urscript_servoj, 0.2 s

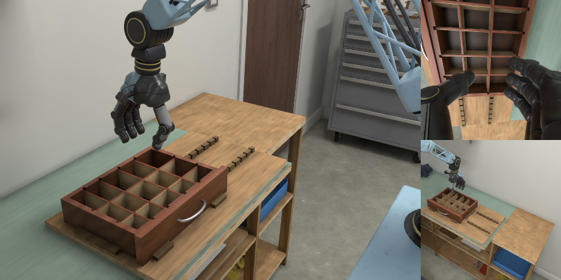R joints -6 29 -4 99 3 45 -3, 761 30 215, 12 0 -99, 99 6 12, 54, tips 0 -40 176, 30 37 178, 0 37 179, -30 37 178. Torso joints 468. Base. Camera 60 725 700, 52 -73 -45, -81 -59 1
servoj([-0.0970, 0.5086, -0.0709, 1.7345, 0.0497, 0.7777, -0.0535])
rq_move(165)
set_thumb([0.000, -0.040, 0.176])
set_index([0.030, 0.037, 0.178])
set_middle([0.000, 0.037, 0.179])
set_ring([-0.030, 0.037, 0.178])
set_torso([0.468])
set_base([0.000, 0.000, 0.0000])

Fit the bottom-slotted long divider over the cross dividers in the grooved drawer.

servoj([-0.0858, 0.4730, -0.0733, 1.7249, 0.0466, 0.8295, -0.0648])
rq_move(154)
set_thumb([0.000, -0.044, 0.176])
set_index([0.030, 0.040, 0.178])
set_middle([0.000, 0.040, 0.178])
set_ring([-0.030, 0.041, 0.178])
set_base([0.000, 0.000, 0.0002])
